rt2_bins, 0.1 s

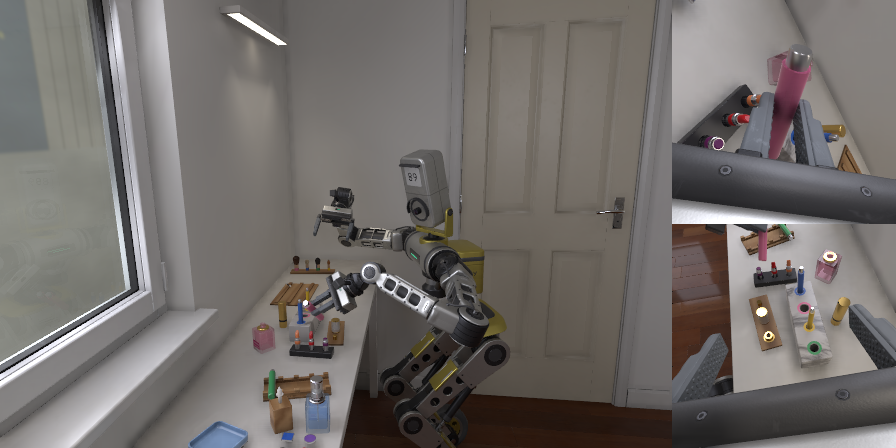R 409 -50 298, 34 75 -57, 94 -31 14, 110. L 503 291 160, 80 -26 -54, 17 -77 62, 19. Base. Camera 583 1533 678, -12 -97 -21, -99 13 -3

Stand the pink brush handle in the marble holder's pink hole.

0 128 128 128 128 128 128 0 124 114 130 141 112 111 254 128 128 128
